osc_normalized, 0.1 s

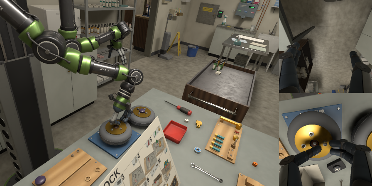R 505 98 81, 2 2 -100, 15 99 3, 18, tips 0 -18 129, 12 17 130, -12 17 130. L 167 551 193, 4 13 -99, -98 17 -1, 126, tips 0 75 145, 12 -74 147, -12 -74 147. Base. Camera 837 -486 648, -35 79 -50, 88 46 12

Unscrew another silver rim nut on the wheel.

[-0.006, -0.006, 0.000, 0.005, 0.003, -0.347, 0.72, 0.000, 0.000, 0.000, 0.000, 0.000, 0.000, 0.000, 0.000, 0.000, 0.000, 0.000, 0.000, 0.000, 0.000, 0.000, -1.00, 0.000, 0.000, 0.000, 0.000, 0.000, 0.000, 0.000, 0.000, 0.000, 0.000, 0.000, 0.000]
